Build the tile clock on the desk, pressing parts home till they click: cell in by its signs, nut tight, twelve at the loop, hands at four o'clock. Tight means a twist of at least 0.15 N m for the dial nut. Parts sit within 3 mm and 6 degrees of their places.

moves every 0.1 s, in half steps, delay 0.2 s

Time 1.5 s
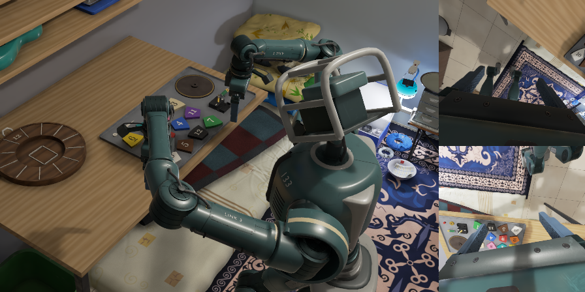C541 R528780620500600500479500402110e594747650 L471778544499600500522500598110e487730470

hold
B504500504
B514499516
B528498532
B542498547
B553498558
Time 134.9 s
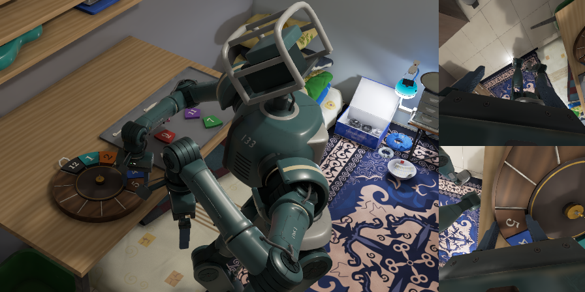C541 R450845598500600500400500508057e489799662 L490758479499600500478500598110e538733430

R503520501
R503520501
hold
R503512501
R502500499502500499510
R500496500502500499507
hold
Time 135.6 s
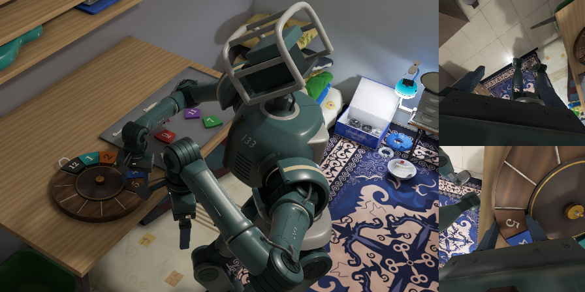C541 R450845598499600500400499508057e489799662 L490758479499600500478500598110e538734430

hold
hold
hold
R501482502
R498466511500504500500
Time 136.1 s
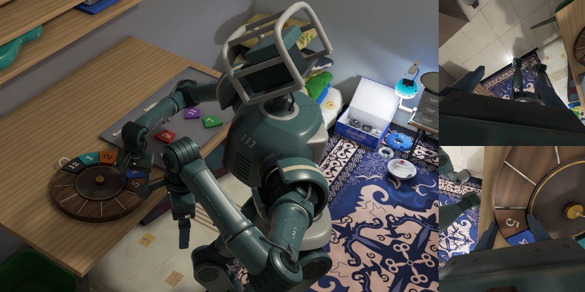C541 R450845598500600501400500508064e488799662 L489758479499600500478500598110e538733430

R491472546500512500500
R486490582500518500500
R483500609499524498500
R481500620500526500500
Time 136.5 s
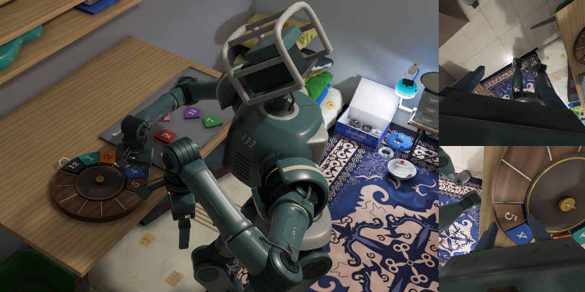C541 R449840602500600501401500512064e489796665 L490758479499600500478500598110e538733430

R479500621500526500500
R479500621500526500500
R479500621500528500500
R481500620500528500500
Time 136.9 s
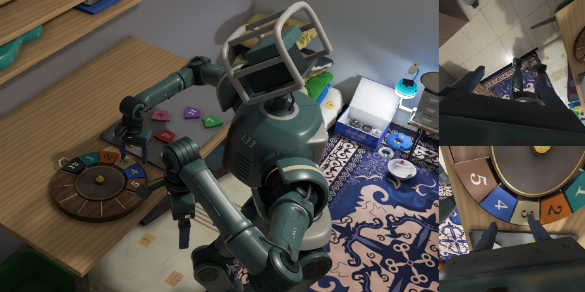C541 R445840625500600500404500529064e499783678 L490758479499600500478500598110e538734430

R480500614500524500500
R484502600500522500500
R489514564502514499500
R495526532502506499500
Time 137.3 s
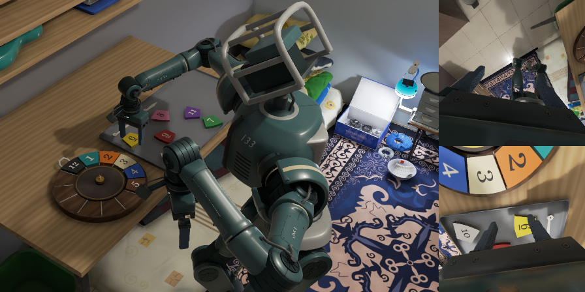C541 R442840647500600500411501545064e506770686 L490758479499600500478500598110e538734430

R498524507
R499512503
R500504500501500502500
hold
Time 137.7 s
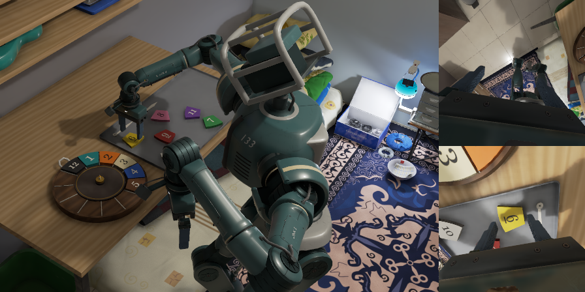C541 R439844659501600500415501553064e507769686 L489758479499600500478500598110e538734430

hold
hold
R503512501
R504522500
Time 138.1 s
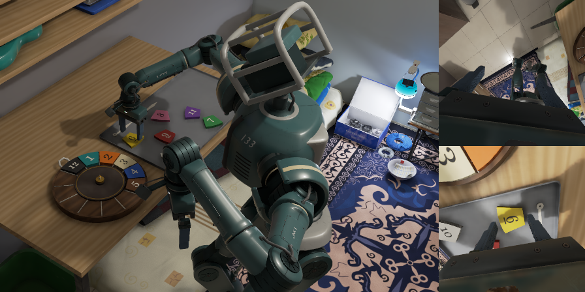C541 R439844659500600500415500553064e507769686 L490758479499600500478500598110e538733430

R504526500
R503522501500502500500
R500514500
hold
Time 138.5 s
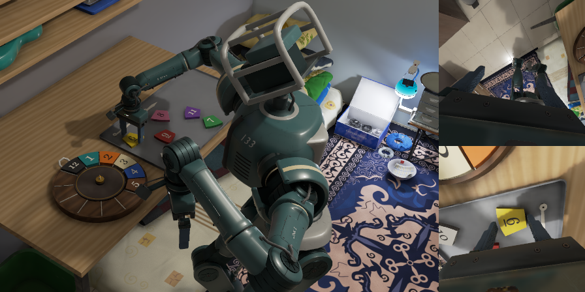C541 R440848659500600500415500553064e507771686 L489758479499600500478500598110e538733430

hold
R500500500500500500460
R500500500500500500460
R500500500500500500460
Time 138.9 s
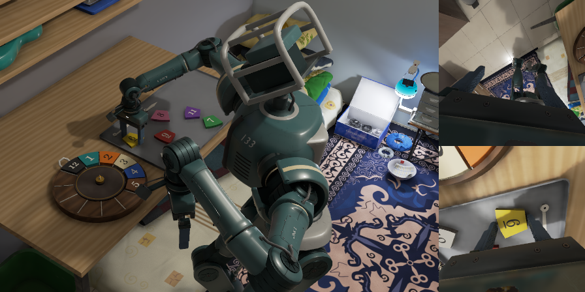C541 R440850659500600500416500554064e507772686 L489758479499600500478500598110e538733430

R500500500500500500490
R500500500500500500490
R500500500500500500490
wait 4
R500480500
R500458496
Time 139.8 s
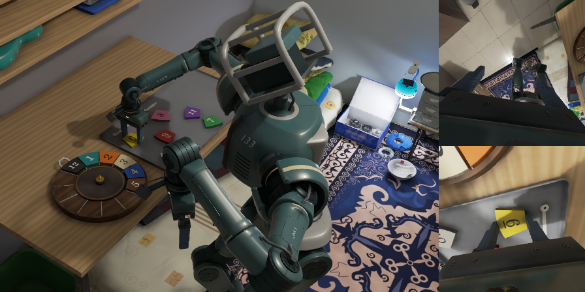C541 R440850659500600500416500554057e507772686 L490758479499600500478500598110e538734430

R502444476
R505448449
R505468415
R507488386499502498500
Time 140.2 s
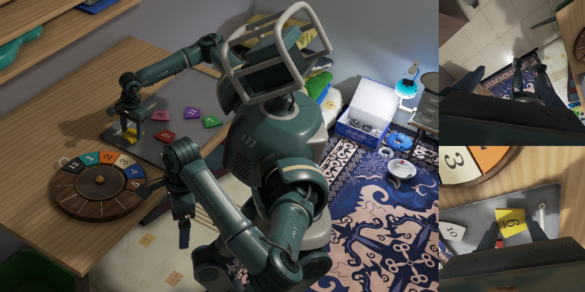C541 R440841656500600500416500554057e507768686 L490758479499600500478500598110e538733430

R509498373
R508500371500502500500
R508500371
R508500371
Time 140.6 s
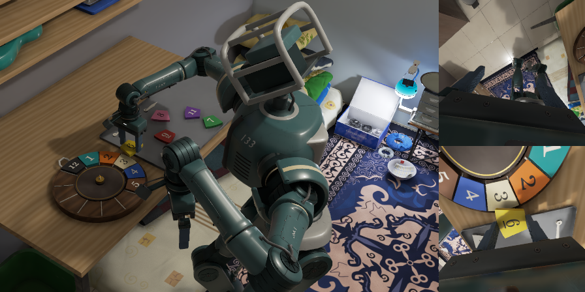C541 R442838633501600500416500554057e501779681 L489758479499600500478500598110e538733430

R508500371498502501500
R509500373
R508500378500502500500e442536417
R508502388e443514425
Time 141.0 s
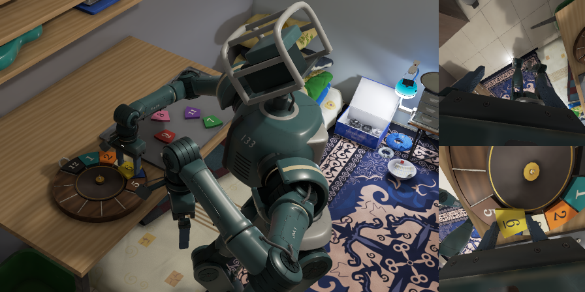C541 R443838609500600500417500555057e490793667 L489758479499600500478500598110e538733430

R506508419e457500448
R505512451e478500470
R502512478
R500510494
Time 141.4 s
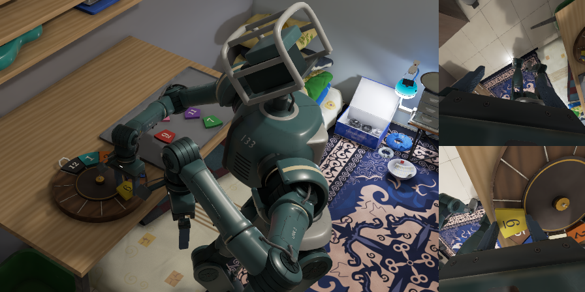C541 R445839587500600501417500556057e479798652 L489758479499600500478500598110e538734430

R500506500
hold
R500500500
hold
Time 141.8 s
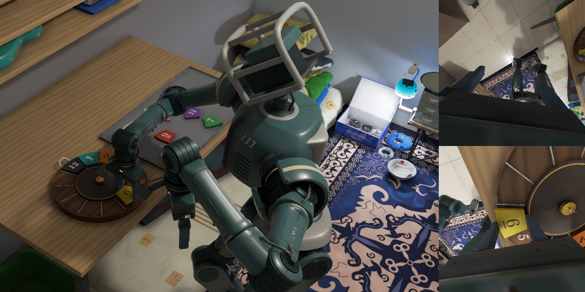C541 R445841584500600501417500556057e478798650 L489758479499600500478500598110e538734430

R500502500500502500500
R500512500
R498522501
R498524501
R500522500
R500520500
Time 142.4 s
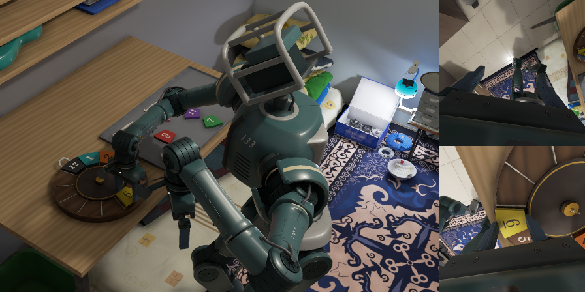C541 R445843584500600501418500557057e478799650 L490758479499600500478500598110e538734430

R503522501
R503524501
hold
hold
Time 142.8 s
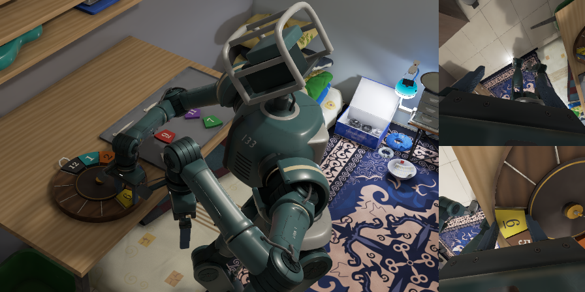C541 R445845584500600500418500557057e479799650 L490758479499600500478500598110e538734430

hold
R501508502
R501498502499500498510
R500496500500500500507
hold
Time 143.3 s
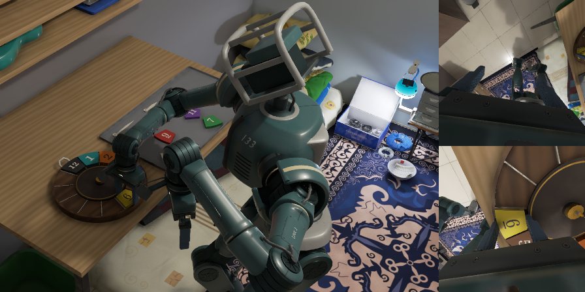C541 R445845584500600500418500557057e479800650 L490758479499600500478500598110e538734430

hold
hold
hold
R501482504
R503466514499502498500
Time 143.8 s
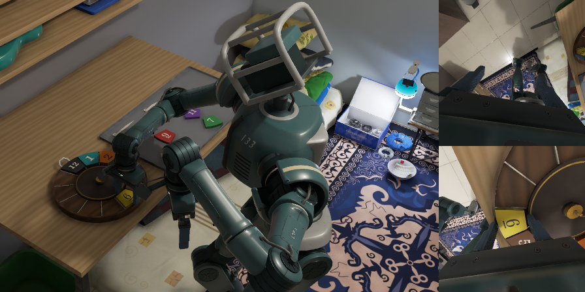C541 R445845584499600500418499557064e479799650 L489758479499600500478500598110e538734430

R507472548500506500500
R517490586500512500500
R525500612500514500500
R525500621499514498500
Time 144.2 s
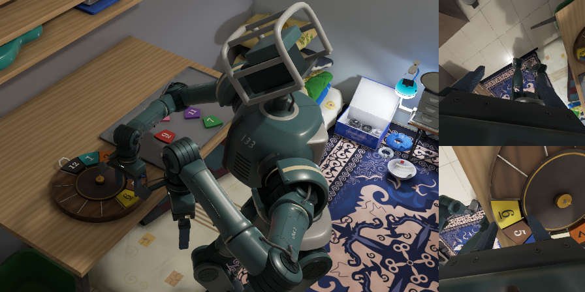C541 R446840590500600500419499559064e480797654 L489758479499600500478500598110e538734430

R528500622499514498500
R533500624502514499500
R539500622502514499500
R542498619500514500500
